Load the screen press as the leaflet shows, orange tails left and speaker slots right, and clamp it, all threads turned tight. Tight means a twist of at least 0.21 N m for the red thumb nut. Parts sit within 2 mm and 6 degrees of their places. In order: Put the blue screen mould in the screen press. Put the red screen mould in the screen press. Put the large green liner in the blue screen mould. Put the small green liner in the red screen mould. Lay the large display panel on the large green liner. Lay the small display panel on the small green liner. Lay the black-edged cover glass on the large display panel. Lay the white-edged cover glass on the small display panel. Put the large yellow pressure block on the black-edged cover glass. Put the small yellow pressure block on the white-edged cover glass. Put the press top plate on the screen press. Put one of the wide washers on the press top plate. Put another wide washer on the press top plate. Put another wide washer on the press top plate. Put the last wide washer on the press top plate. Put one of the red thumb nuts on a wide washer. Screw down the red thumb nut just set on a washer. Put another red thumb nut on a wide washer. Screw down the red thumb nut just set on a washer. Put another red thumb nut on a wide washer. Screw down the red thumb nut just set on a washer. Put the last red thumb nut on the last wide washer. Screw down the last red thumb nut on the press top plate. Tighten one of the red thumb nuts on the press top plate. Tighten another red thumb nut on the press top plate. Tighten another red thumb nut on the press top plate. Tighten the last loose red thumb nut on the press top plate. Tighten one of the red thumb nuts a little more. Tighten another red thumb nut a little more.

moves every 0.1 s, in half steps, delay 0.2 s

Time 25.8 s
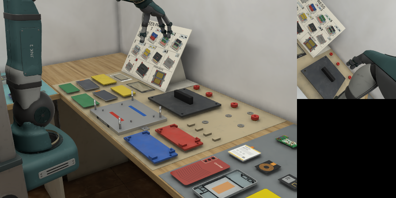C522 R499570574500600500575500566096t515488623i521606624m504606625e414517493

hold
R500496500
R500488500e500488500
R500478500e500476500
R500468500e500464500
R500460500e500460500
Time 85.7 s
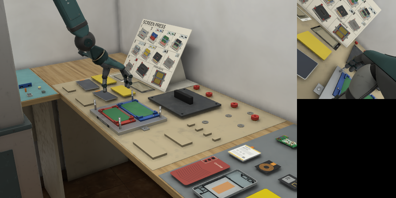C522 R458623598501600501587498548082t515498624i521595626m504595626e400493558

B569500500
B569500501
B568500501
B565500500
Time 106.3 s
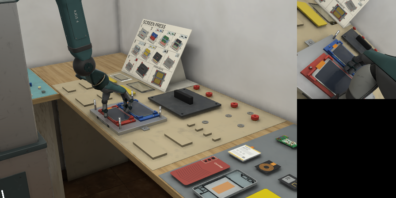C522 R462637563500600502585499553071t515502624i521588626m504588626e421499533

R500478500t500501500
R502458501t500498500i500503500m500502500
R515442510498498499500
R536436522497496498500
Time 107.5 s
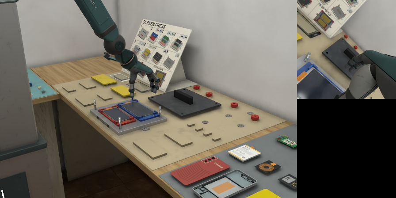C522 R489623579501600500584499554080t515499624i521594626m504594625e423500532

R576500541
R563500535
R545500526
R530500516
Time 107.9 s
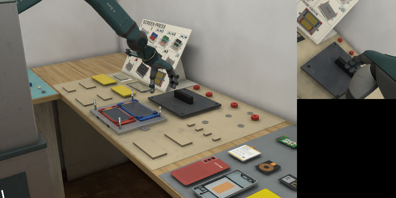C522 R508623589501600500585499553080t515499624i521594626m504594625e430512536

R515498507
hold
hold
hold
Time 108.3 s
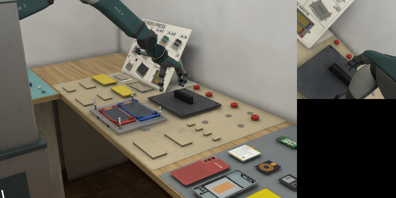C522 R515623593501600501585499553080t515499624i521594626m504594625e432518538

B503500500
B512500500
B524500500
B536500500
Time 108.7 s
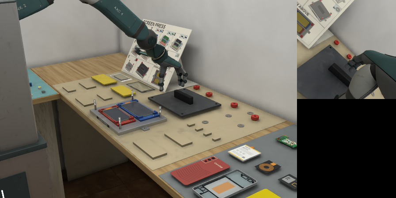C522 R515623594501600501585498553080t515499624i521594626m504594625e432518538

B547500500
B555500500
B560500500
B562500500
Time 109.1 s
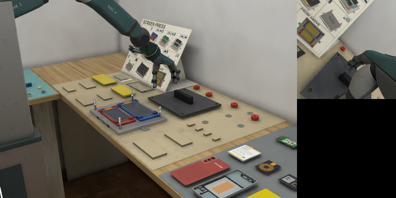C522 R507623606501600501585498553080t515499624i521594626m504594625e424518550

R500500500 B562500500
B559500500
B553500500
B545500500
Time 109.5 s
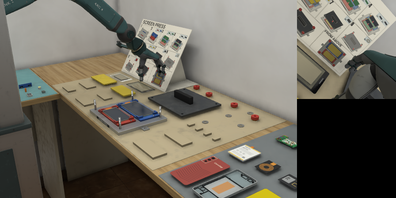C522 R493623629502600501585498553080t515499624i521594626m504594625e410518573

B535500500
B523500500
hold
hold
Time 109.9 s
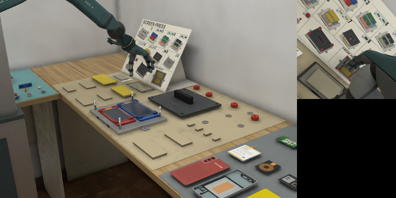C522 R482623646502600501585498553080t515499624i521594626m504594625e400518590

hold
hold
hold
R501516498
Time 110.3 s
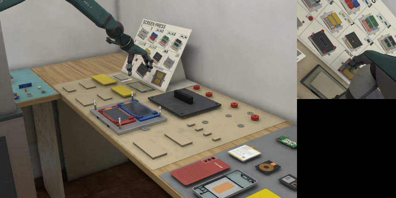C522 R482623648501600501585498553080t515499624i521594626m504594625e398518592

R502534497
R503550499
R502558501
R500556500
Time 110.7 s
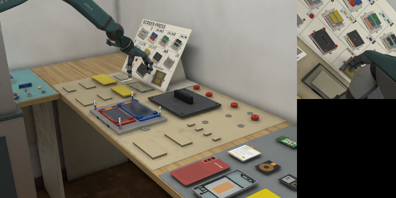C522 R482627648501600501585498553080t515499624i521594626m504594625e399520593

R500546500
R500534500
R498524499
hold
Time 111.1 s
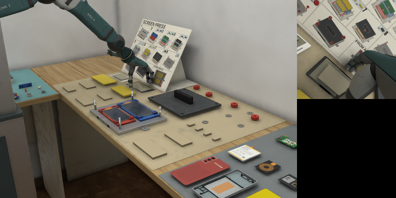C522 R482638648501600501585499553080t515499624i521594626m504594625e402528594

R500502500
hold
Rt500505500i500497500m500495500
hold
Rt500505500i500497500m500495500
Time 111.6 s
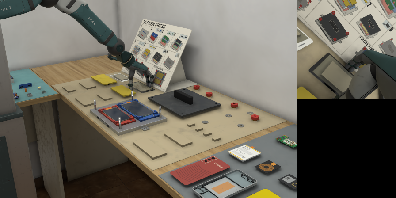C522 R482642648502600501585498553080t515499624i521594626m504594625e402531594

Rt500505500i500497500m500495500
Rt500505500i500497500m500495500
Rt499500500i500497500m500501500
Rt500499500i500497500m500501500
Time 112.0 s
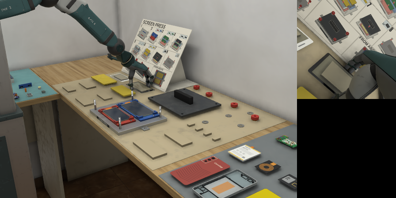C522 R482641648501600501585498553071t515504624i521590626m504589626e402531594

Rt500501500i500501500m500500499
Rt500506500i500499500m500497499
Rt500508500m500497500
Rt500507500i500498500
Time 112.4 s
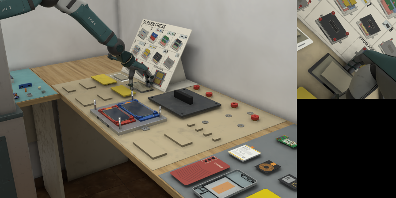C522 R482641648502600501585498553071t515503624i521589626m504589625e402531594

Ri500497500m500497500
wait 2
R500484500
R500466500
R501442498
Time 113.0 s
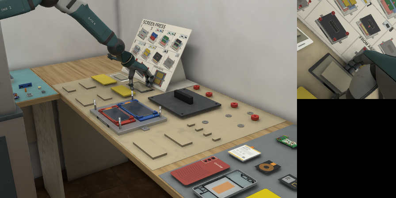C522 R482641648502600501585498553069t515505624i521589626m504588625e402531594

R493426496
R470432481
R443450466
R426472456
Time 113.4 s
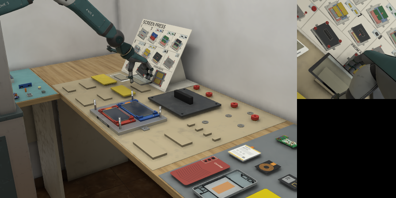C522 R481630647502600501585498553069t515505624i521589626m504588625e400522593

R419490452
R418500450
R419502452
R430502458
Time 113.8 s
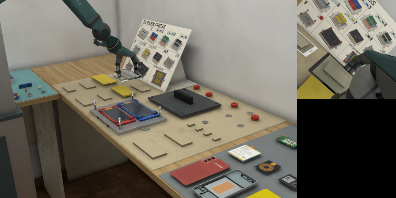C522 R467623639502600501585497553069t515505624i521589626m504588625e393506589

R443502466
R460502477
R475500484
R486500491
